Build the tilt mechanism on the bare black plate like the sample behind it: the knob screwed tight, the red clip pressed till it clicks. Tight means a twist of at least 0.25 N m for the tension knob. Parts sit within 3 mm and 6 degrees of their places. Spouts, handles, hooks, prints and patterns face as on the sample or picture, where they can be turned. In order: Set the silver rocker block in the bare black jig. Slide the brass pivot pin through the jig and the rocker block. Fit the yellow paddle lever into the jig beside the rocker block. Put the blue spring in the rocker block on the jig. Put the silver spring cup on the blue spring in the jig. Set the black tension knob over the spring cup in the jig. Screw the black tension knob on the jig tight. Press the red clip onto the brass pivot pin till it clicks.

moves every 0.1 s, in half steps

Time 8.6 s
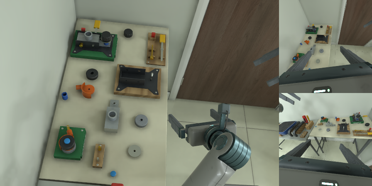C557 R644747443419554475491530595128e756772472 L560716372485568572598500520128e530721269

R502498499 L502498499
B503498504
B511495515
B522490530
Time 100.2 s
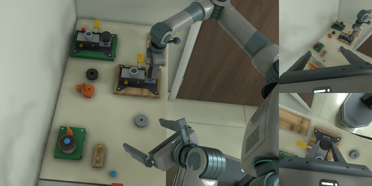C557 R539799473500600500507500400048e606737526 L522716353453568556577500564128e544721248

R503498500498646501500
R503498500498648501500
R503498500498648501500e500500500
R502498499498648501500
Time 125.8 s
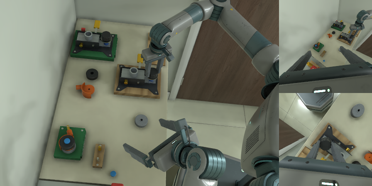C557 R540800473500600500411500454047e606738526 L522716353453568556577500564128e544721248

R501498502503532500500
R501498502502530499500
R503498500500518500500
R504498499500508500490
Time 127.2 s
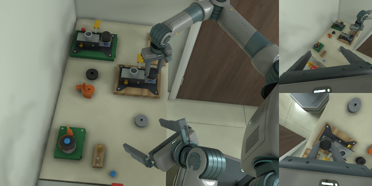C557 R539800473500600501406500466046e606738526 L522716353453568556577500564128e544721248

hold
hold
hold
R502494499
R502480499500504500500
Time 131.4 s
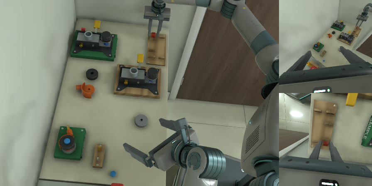C557 R542812546500600500400500504036e627742535 L522716354453568556577500564128e544721249

hold
hold
hold
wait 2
R502484499
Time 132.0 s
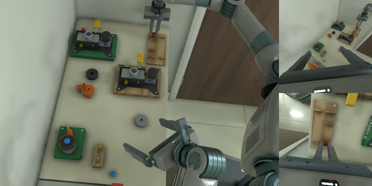C557 R542812546500600500400500504019e627742535 L522716354453568556577500564128e544721249

R502468499
R499442496
R497420487
R483410464
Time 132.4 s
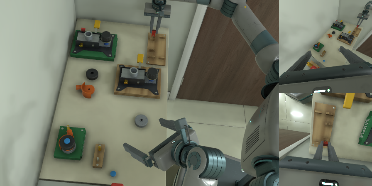C557 R542804546500600500400500504019e627739535 L522716354453568556577500564128e544721249

R469412438
R454430411e446466480
R446452391e441476476
R441466382
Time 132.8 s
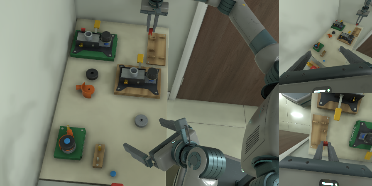C557 R535793534500600500400500504019e620734533 L522716353453568556577500564128e544721249

R438472379
R438476379
R438476379
R438476379
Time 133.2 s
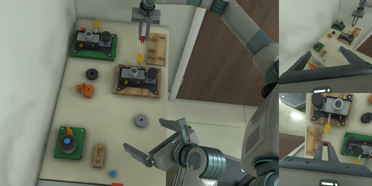C557 R525789514500600500400500504019e609732527 L522716353453568556577500564128e544721248

R438476379
R440478378
R441486383
R449510399
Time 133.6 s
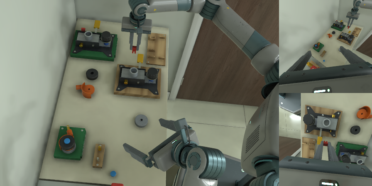C557 R515785495501600500400501504019e596731519 L522716353453568556577500564128e544720248

R460534421
R477546451
R489544475
R498530491
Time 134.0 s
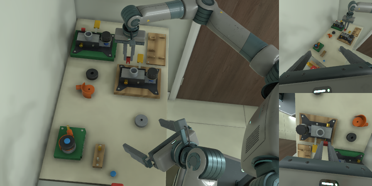C557 R510791485501600500400501504019e589734513 L522716353453568556577500564128e544720248

R502518499
hold
hold
hold
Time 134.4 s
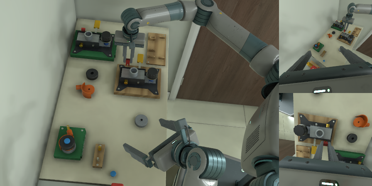C557 R509794484500600500400500504019e589735514 L522716353453568556577500564128e545721248

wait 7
R501500502503500500500
hold
R503502500504500502500
R503502500504502502500
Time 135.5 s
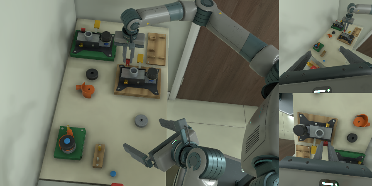C557 R509794484500600501400500504019e589735513 L522716353453568556577500564128e545721248

R503504500
R503506500503500500500
R503510500
R503512500
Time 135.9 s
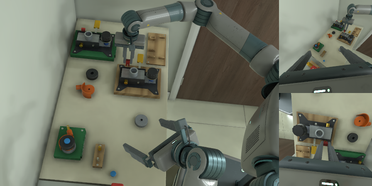C557 R509795485500600503400500505019e589735513 L522716353453568556577500564128e545721248

R501512502e496500495 Le500502500
R501512502
R501510502
R503510500
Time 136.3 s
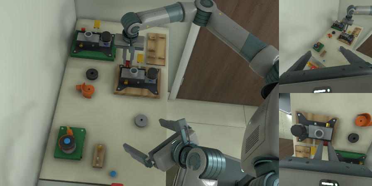C557 R509798485500600503400500505019e589735513 L522716353453568556577500564128e545720248

R502512499
R502514499
R502512499
R503512500
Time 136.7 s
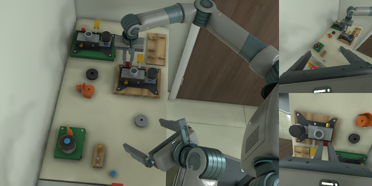C557 R509800484500600503400500505019e589737513 L522716353453568556577500564128e545720248

R503512500
R503512500
R503510500
R503508500
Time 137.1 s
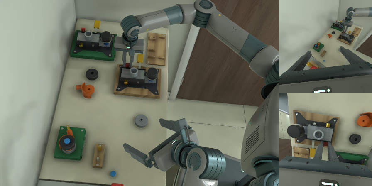C557 R509802484500600503400500505019e589738513 L522716353453568556577500564128e545720248

hold
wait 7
R503504500
R501508502
R501514502
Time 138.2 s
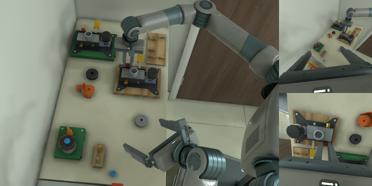C557 R509803484500600503400500505019e589738513 L522716353453568556577500564128e545720248

R501520502
R503524500
R503526500
R502526499
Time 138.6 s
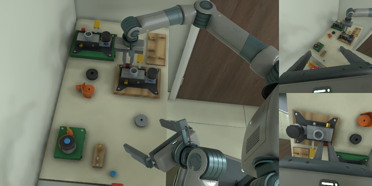C557 R509803485500600503400499505019e589738513 L523716353453568556577500564128e545720248

hold
hold
R503518500
R503510500
